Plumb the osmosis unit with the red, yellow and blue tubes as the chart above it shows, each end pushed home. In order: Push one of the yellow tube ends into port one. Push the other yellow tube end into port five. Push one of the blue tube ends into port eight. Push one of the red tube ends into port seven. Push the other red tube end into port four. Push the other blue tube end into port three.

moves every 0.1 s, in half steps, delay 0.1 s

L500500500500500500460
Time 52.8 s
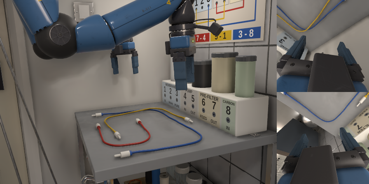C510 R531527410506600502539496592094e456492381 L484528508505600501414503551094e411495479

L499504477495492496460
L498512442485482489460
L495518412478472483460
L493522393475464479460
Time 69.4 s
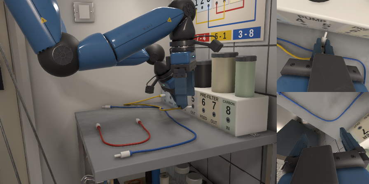C510 R531537410506600502539496592094e456502381 L540558469546587517533500406013e434497467

hold
hold
hold
hold
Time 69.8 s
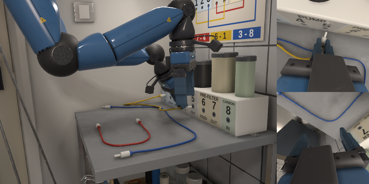C510 R531537410506600502539496592094e456502381 L540558469546587516533500406013e434497467

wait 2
L502498501
L506496502500498500500
L510496503
L509498505
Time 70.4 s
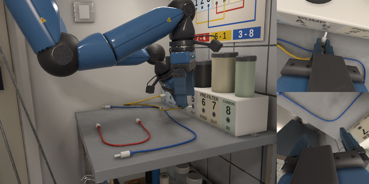C510 R531537410506600502539496592094e456502381 L541557469546587517533500406013e435497467

L509498505
L510498503
L511500504
L517500506499500497500
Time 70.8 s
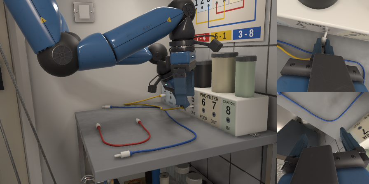C510 R531537410506600502539496592094e456502381 L542557470545587517534500406013e437495467

L521500507
L525498508
L530498512
L534496513
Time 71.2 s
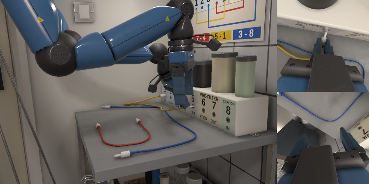C510 R530537410506600502539495592094e456502381 L542558470544588516533500406013e438494467

L506502502501500498500
hold
hold
hold
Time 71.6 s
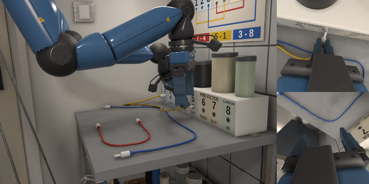C510 R531537410506600502539495592094e456502381 L542558470544589515533500405013e438495467

L503496503501498498500
hold
L496498499
L495500496
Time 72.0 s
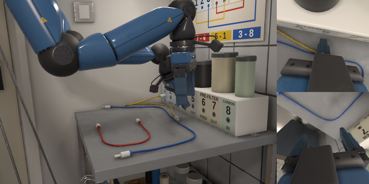C510 R531537410506600502539496592094e456502381 L543558470544588516533500406000e438494467

L495500496
L496500499
hold
hold
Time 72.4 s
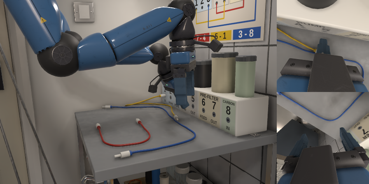C510 R531537410506600502539496592094e456502381 L542558470544588516533500406000e437495467

hold
hold
hold
L498500499
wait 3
L494484500504524501535
L490470499506550502500
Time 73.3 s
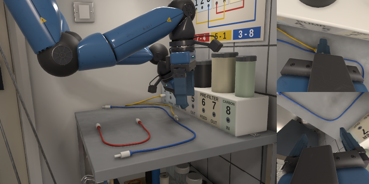C510 R531537410506600502539496592094e456502381 L542558470544588515531500405000e436496467

L485464500506566502500
L484462499506576500500
L484466497504582499500
L484476497503584499500
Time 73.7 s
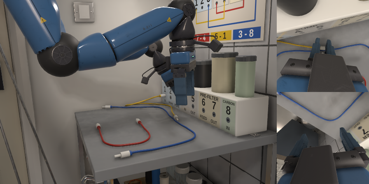C510 R531537410506600502539496592094e456502381 L539550470547588495479505402033e431498472

L484488497499582497500
L484502497496582499500
L484516497493578502500
L485524500492572504500
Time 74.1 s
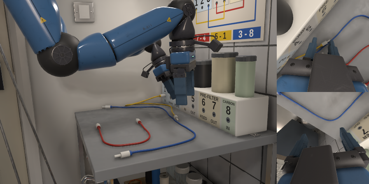C510 R531537410506600502539496592094e456502381 L535548469538588470431505428035e434497476

L489530501494556504500
L492528499497538503500
L494518498499520502500
L498504499500506500500
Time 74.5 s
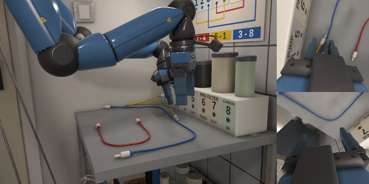C510 R531537410506600502539496592094e456502381 L533555469517587453407500465035e446488481

hold
hold
L500526500500502500496
L502550501500504500500
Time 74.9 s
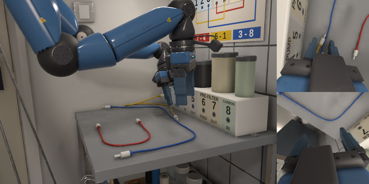C510 R531537410506600502539496592094e456502381 L533555469517587453406500465035e446488481

L502552501
L502542501
L500530500
L499518502
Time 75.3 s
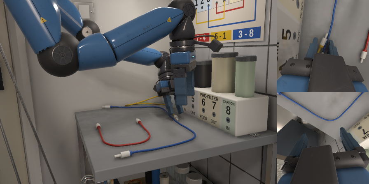C510 R531537410506600502539496592094e456502381 L533566469516586452406499467031e451483482

L497510501
L500502500500502500500
hold
L500502500500500500469
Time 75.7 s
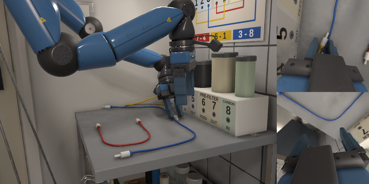C510 R531537410506600502539496592094e456502381 L533568469516586452405500468031e454481483

hold
hold
hold
hold
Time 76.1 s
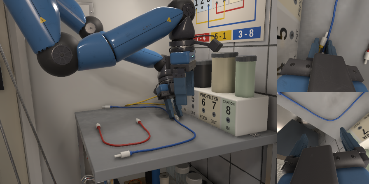C510 R531537410506600502539496592094e456502381 L533568469516586452405500468019e454481483

L498502499
hold
hold
hold
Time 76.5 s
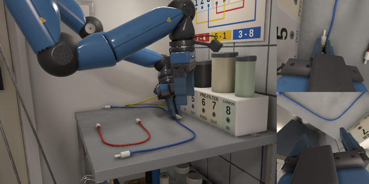C510 R531537410506600502539496592094e456502381 L533568469516586452405500468014e454481483

L501482498502492501500
L501460498502484501500
L499452497500470500500
L497452497498452499500
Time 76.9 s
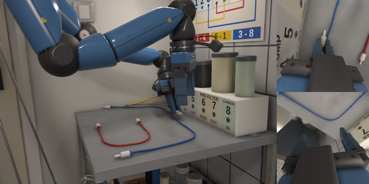C510 R531537410506600502539496592094e456502381 L534563469520587455409500460013e448487481

L497462495498440499500
L499474496500432500500
L499484496500430500500
L499492496501430498500
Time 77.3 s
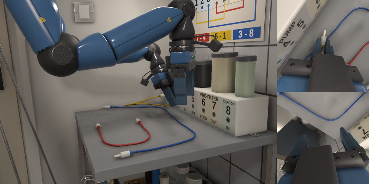C510 R531537410506600502539496592094e456502381 L533555468538587469437500423013e433497477

L501498496501430498500
L499500496500430500500
L501504496500432500500
L504508499501432498500
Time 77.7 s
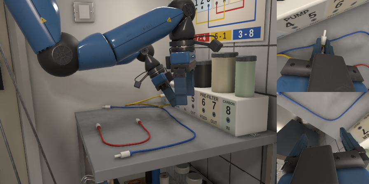C510 R531537410506600502539496592094e456502381 L533555467549587493484500401013e425501471

L512512502500440500500
L522510505498452499500
L527508509498464499500
L526508510500476500500
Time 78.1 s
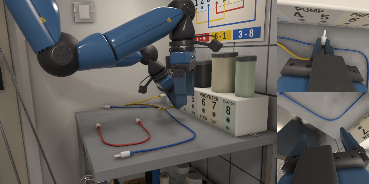C510 R531537410506600502539496592094e456502381 L537558468549586513525500403014e428500467

L518504508500488500500
hold
hold
hold
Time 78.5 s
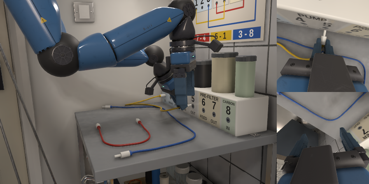C510 R531537410506600502539496592094e456502381 L540559469547586517533500406014e433497467

hold
hold
hold
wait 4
L503500499
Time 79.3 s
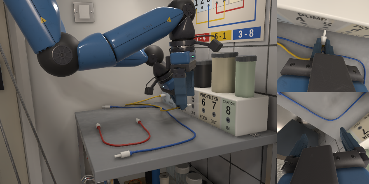C510 R531537410506600502539496592094e456502381 L540558469547586517533500406014e433497467

L506498500
L510498503
L511498504
L510498503
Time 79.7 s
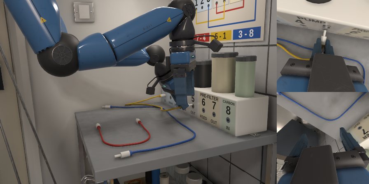C510 R531537410506600502539496592094e456502381 L542558470547587517533500406014e435496467

L510500503
L515500507
L518500508
L522500509
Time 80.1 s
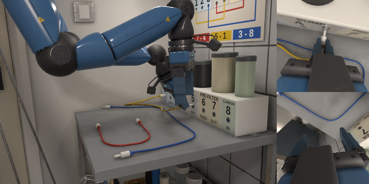C510 R530537410506600502539495592094e456502381 L542558470546587516533500406014e436496467

L528500511
L532500512
L506500502501500496500
hold
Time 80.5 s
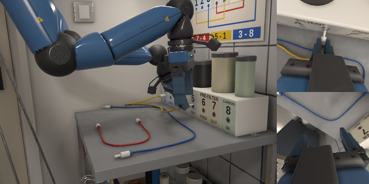C510 R530537409506600502539495592094e456502381 L542559470545588516533500405014e438495467

hold
hold
hold
hold
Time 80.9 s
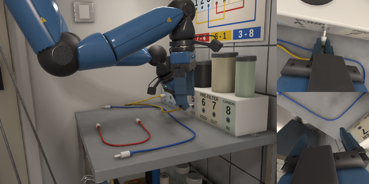C510 R531537410506600502539496592094e456502381 L542559470546587516533500405013e436496467

L503496503501498496500
L499496502
hold
hold
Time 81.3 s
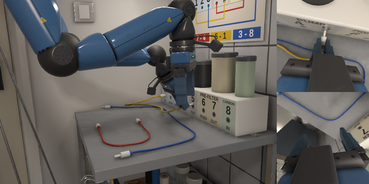C510 R531537410506600502539496592094e456502381 L542559470547586517533500406013e435496467

hold
hold
hold
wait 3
L472500489499500504500
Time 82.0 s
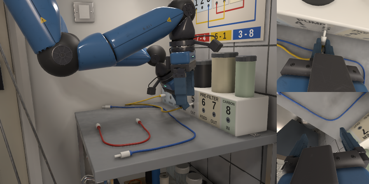C510 R531537410506600502539496592094e456502381 L542558470548586517533500406013e435496467

L445500480498500506500
L436500477498500508500
L436500477496500511500
L435502479493500515500
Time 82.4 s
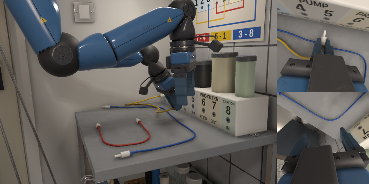C510 R531537410506600502539496592094e456502381 L533558466544588516533500406013e427500466

L436506477493500515500
L440512478495500515500
L447520481495500515500
L461528485496500511500
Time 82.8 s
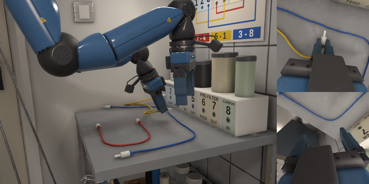C510 R531537410506600502539496592094e456502381 L519560462535593512533500406013e419503466

L473534491498500506500
L487528496
L496520499499500502513
L500510500
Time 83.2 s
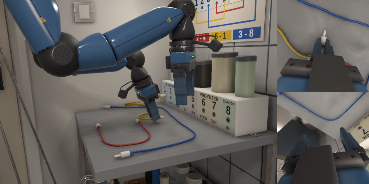C510 R531537410506600502539496592094e456502381 L512566460530595510533500406013e416504466

hold
hold
hold
L498500499
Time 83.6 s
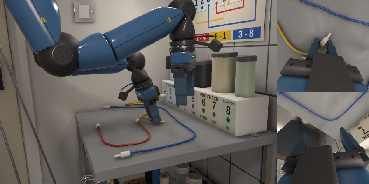C510 R531537410506600502539496592094e456502381 L512568460529595510533500406027e417504466

L498496499
L500472500
L500446500
L500440500
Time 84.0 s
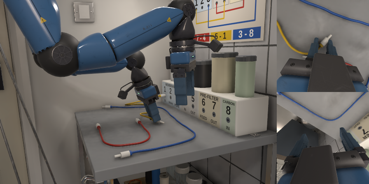C510 R531537410506600502539496592094e456502381 L512563459529595510533500406027e416504466

L500450500
L500470500
hold
hold
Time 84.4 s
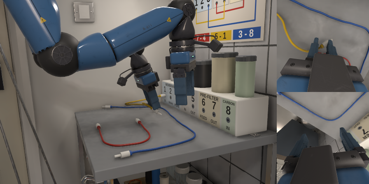C510 R531537410506600502539496592094e456502381 L512555459529595510533500406027e416504466

hold
hold
L500518500501508498500
L502536501501518496525
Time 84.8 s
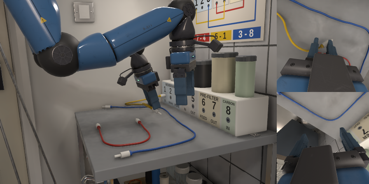C510 R531537410506600502539496592094e456502381 L513555459529595510532500405027e416504466

L502538501502518494500
L502530501500518494500
L502514501499528496500
L502500501501540496500
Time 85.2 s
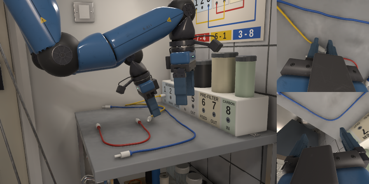C510 R531537410506600502539496592094e456502381 L513562459534594507520500402026e414505467

L503492499500556494500
L503490497498570493500
L505488497499576491500
L505488497498576493500
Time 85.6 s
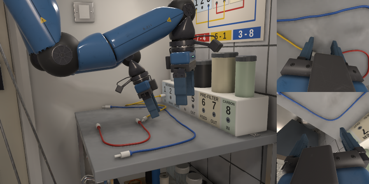C510 R531537410506600502539496592094e456502381 L513561459537593492479499402052e412506469

L505488497496578494500
L505488497496578494500
L503490497496578494500
L501488496495578496476
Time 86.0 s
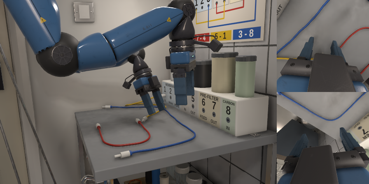C510 R531537410506600502539496592094e456502381 L515559459528590466423500436052e420503473

L501486498495576496500
L501488498494574498500
L501490498494562498500
L501490498496548499500
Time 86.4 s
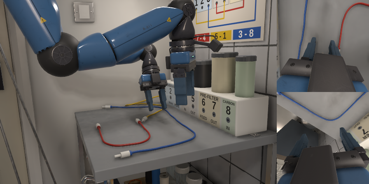C510 R531537410506600502539496592094e456502381 L515556458509588453402500482033e431499476

L500494500498528499500
L500498500
hold
hold
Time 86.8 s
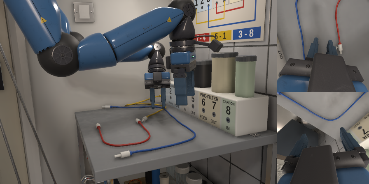C510 R531537410506600502539496592094e456502381 L515555458498587450400500505028e438495477

L471494524506522500500
L445492547510544501500
L442498551509546499500
L451506541507538498500
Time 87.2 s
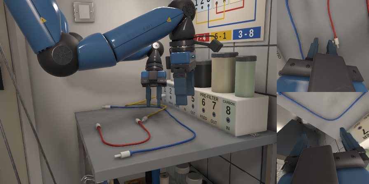C510 R531537410506600502539496592094e456502381 L509554463490589455402500521028e436495478

L472506522504522499500
L491502508
hold
hold
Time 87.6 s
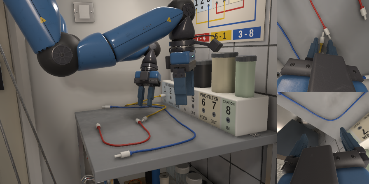C510 R531537410506600502539496592094e456502381 L503555469484590460408500538028e434497478

L500524500
L498548499499500502500
L498552499
L500542500
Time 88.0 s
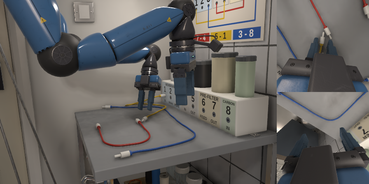C510 R531537410506600502539496592094e456502381 L503561468483590460408499538028e435496478

L500530500
L500520500
hold
hold
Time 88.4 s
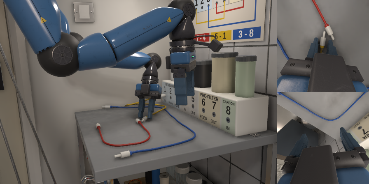C510 R531537410506600502539496592094e456502381 L503568468483590460408499538028e437495479

L500500500500500500472
hold
hold
hold
hold
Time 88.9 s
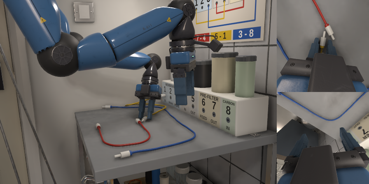C510 R531537410506600502539496592094e456502381 L503568468483590460408499538018e437495479

hold
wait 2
L502472501500488500500
L507446498500474500500
L516440497500456500500
